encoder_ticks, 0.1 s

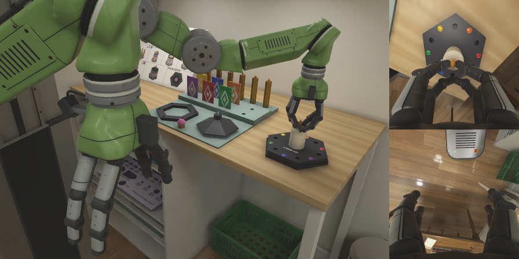R joints -11 -53 93 79 105 165 26, 362 -141 225, 0 0 -100, 0 100 0, 126, tips 18 -74 147, 18 74 147, -18 74 147, -18 -74 147. L joints 32 18 29 55 133 128 -63, 511 467 105, -1 1 -100, 97 26 0, 6, tips 18 8 145, 18 -14 146, -18 -4 145, -18 5 144. Torso joints 836. Base. Camera 586 -384 501, -40 79 -46, 89 45 1
1918,1446,3101,2942,3240,3925,2346,126,18,-74,147,18,74,147,-18,74,147,-18,-74,147,2408,2258,2379,2673,3562,3508,1334,6,18,8,145,18,-14,146,-18,-4,145,-18,5,144,836,0,0,2048

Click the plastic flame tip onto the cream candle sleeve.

1918,1445,3103,2941,3239,3926,2346,126,18,-74,147,18,74,147,-18,74,147,-18,-74,147,2410,2254,2383,2673,3561,3515,1329,0,18,-17,130,18,25,122,-18,29,121,-18,-28,121,836,0,0,2048
